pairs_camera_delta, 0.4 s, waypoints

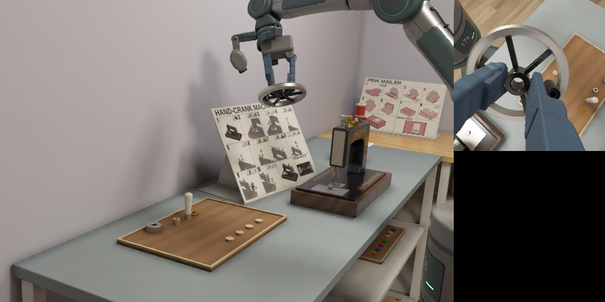R 126 -155 1412, 8 92 -38, -99 13 10, 27. Base. Camera 521, 5 -97 -23

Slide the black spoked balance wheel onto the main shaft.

position x=+0 y=-2 z=+1 rotation rx=-0.3 ry=+0.1 rz=+0.0 grip=-7 | base forward=-23 left=-54 turn_left=+0.0
